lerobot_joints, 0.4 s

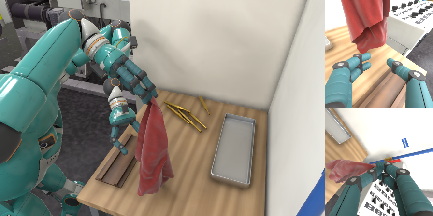R joints 153 62 -75 103 -107 113 -70, 539 -168 1272, 77 -36 -53, 27 -57 78, 0, tips 0 0 143, 12 2 147, -12 -5 143. L joints 136 63 -102 130 -140 27 -13, 466 -74 994, 40 -75 -52, -88 -47 0, 34, tips 0 26 146, 12 -25 147, -12 -25 147. Torso joints 384. Base. Camera 606 -624 1583, -6 80 -60, 100 8 1
{"right_j1.pos": 153.5, "right_j2.pos": 61.6, "right_j3.pos": -75.5, "right_j4.pos": 103.0, "right_j5.pos": -107.5, "right_j6.pos": 112.6, "right_j7.pos": -70.0, "right_grip.pos": 0, "right_thumb_x.pos": 0.0, "right_thumb_y.pos": -0.3, "right_thumb_z.pos": 143.2, "right_index_x.pos": 11.5, "right_index_y.pos": 1.8, "right_index_z.pos": 146.8, "right_middle_x.pos": -11.5, "right_middle_y.pos": -5.3, "right_middle_z.pos": 142.8, "left_j1.pos": 136.4, "left_j2.pos": 62.6, "left_j3.pos": -101.6, "left_j4.pos": 130.3, "left_j5.pos": -140.3, "left_j6.pos": 26.7, "left_j7.pos": -13.0, "left_grip.pos": 27, "left_thumb_x.pos": 0.0, "left_thumb_y.pos": 25.8, "left_thumb_z.pos": 145.6, "left_index_x.pos": 11.5, "left_index_y.pos": -25.1, "left_index_z.pos": 146.6, "left_middle_x.pos": -11.5, "left_middle_y.pos": -24.8, "left_middle_z.pos": 146.6, "t1.pos": 384.0, "forward.pos": 0.0, "left.pos": 0.0, "turn_left.pos": 0.0}

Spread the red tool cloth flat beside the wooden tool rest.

{"right_j1.pos": 152.6, "right_j2.pos": 61.5, "right_j3.pos": -74.2, "right_j4.pos": 102.5, "right_j5.pos": -107.7, "right_j6.pos": 112.9, "right_j7.pos": -61.4, "right_grip.pos": 0, "right_thumb_x.pos": 0.0, "right_thumb_y.pos": 18.2, "right_thumb_z.pos": 131.3, "right_index_x.pos": 11.5, "right_index_y.pos": -17.7, "right_index_z.pos": 135.7, "right_middle_x.pos": -11.5, "right_middle_y.pos": -16.0, "right_middle_z.pos": 136.4, "left_j1.pos": 136.4, "left_j2.pos": 62.6, "left_j3.pos": -101.6, "left_j4.pos": 130.3, "left_j5.pos": -140.3, "left_j6.pos": 26.7, "left_j7.pos": -13.0, "left_grip.pos": 27, "left_thumb_x.pos": 0.0, "left_thumb_y.pos": 26.5, "left_thumb_z.pos": 145.3, "left_index_x.pos": 11.5, "left_index_y.pos": -25.2, "left_index_z.pos": 146.6, "left_middle_x.pos": -11.5, "left_middle_y.pos": -25.4, "left_middle_z.pos": 147.0, "t1.pos": 384.0, "forward.pos": 0.0, "left.pos": 0.0, "turn_left.pos": 0.0}
